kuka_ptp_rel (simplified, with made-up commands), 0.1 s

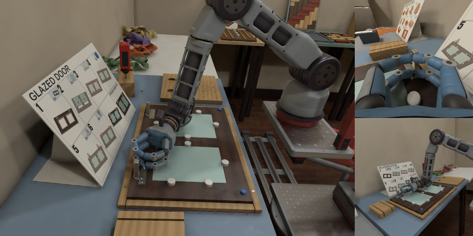R joints -13 53 114 125 75 -80, 870 334 874, 40 90 -14, 91 -41 0, 0, tips 18 -8 130, 18 5 130, -18 10 131, -18 -10 131. Torso joints 367. Base. Camera 800 875 1356, -3 -85 -53, -100 0 5

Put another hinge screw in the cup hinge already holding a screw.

; hold
